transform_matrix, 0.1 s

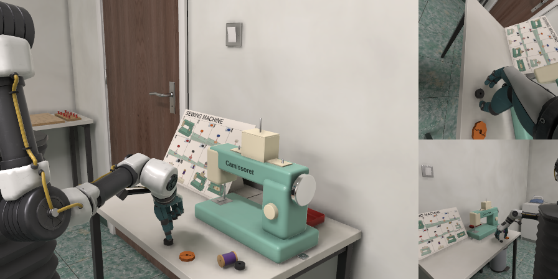R 390 -267 42, 11 -14 -98, 78 63 0, 43, tips 15 18 124, 23 75 125, 6 76 125, -10 40 66, -21 39 60. Base. Camera -429 -879 559, 84 49 -24, 51 -86 1
matrix: -0.619 0.777 0.112 0.390 0.765 0.629 -0.138 -0.267 -0.178 0.000 -0.984 0.042; gripper: 0.043; thumb: 0.015 0.018 0.124; index: 0.023 0.075 0.125; middle: 0.006 0.076 0.125; ring: -0.010 0.040 0.066; little: -0.021 0.039 0.060
base: 0.000 0.000 0.000

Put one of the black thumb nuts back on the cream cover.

matrix: -0.619 0.777 0.112 0.389 0.765 0.629 -0.138 -0.267 -0.178 0.000 -0.984 0.034; index: 0.024 0.075 0.125; middle: 0.006 0.075 0.125; ring: -0.011 0.040 0.066
